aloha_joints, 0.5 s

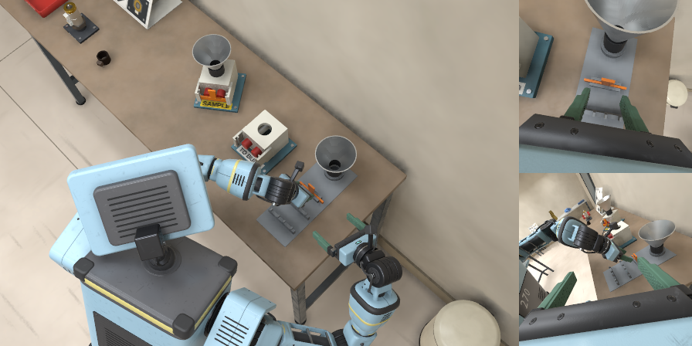R joints 44 47 25 116 -69 93 -14, 423 -332 1144, 37 85 -37, 84 -47 -25, 110. L joints 111 -11 -96 69 -118 72 69, 556 -165 947, 48 -14 -87, -29 -96 -1, 54. Torso joints 438. Base. Camera -93 -522 2701, 33 27 -91, 48 -87 -8
[1.942, -0.192, -1.677, 1.207, -2.055, 1.262, 1.206, 0.49, 0.764, 0.823, 0.430, 2.018, -1.209, 1.618, -0.247, 1.00, 0.438, 0.000, 0.000, 0.000]

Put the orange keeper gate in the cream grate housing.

[1.915, -0.223, -1.686, 1.114, -2.060, 1.220, 1.159, 0.49, 0.764, 0.823, 0.430, 2.017, -1.209, 1.618, -0.247, 1.00, 0.438, 0.000, 0.000, 0.000]
